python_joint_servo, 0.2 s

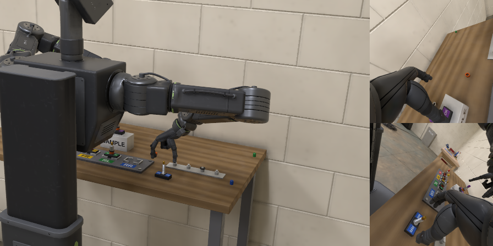R joints 91 76 -117 133 95 -40 -38, 329 -179 934, 0 0 -100, 8 100 0, 68, tips 13 -1 104, 20 80 105, 5 80 105, -8 34 56, -18 32 50. L joints 108 36 -118 116 60 -47 66, 503 53 1012, 0 0 -100, -87 50 0, 81, tips 12 10 103, 19 -86 105, 5 -89 105, -8 -33 55, -18 -33 50. Torso joints 762. Base. Camera -1072 -769 1567, 89 33 -31, 37 -93 5
right.servo_j([1.595, 1.318, -2.035, 2.327, 1.664, -0.690, -0.671])
right.gripper.move(0.068)
right.move_thumb(0.013, -0.001, 0.104)
right.move_index(0.020, 0.080, 0.105)
right.move_middle(0.005, 0.080, 0.105)
right.move_ring(-0.008, 0.034, 0.056)
right.move_little(-0.018, 0.032, 0.050)
left.servo_j([1.889, 0.628, -2.056, 2.025, 1.049, -0.814, 1.143])
left.gripper.move(0.081)
left.move_thumb(0.012, 0.010, 0.103)
left.move_index(0.019, -0.086, 0.105)
left.move_middle(0.005, -0.089, 0.105)
left.move_ring(-0.008, -0.033, 0.055)
left.move_little(-0.018, -0.033, 0.050)
torso.move(0.762)
base.move(0.000, 0.000, 0.000)

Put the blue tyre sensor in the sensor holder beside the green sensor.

right.servo_j([1.548, 1.286, -2.092, 2.289, 1.609, -0.611, -0.685])
left.move_index(0.020, -0.089, 0.104)
left.move_middle(0.005, -0.090, 0.105)
left.move_ring(-0.008, -0.034, 0.055)
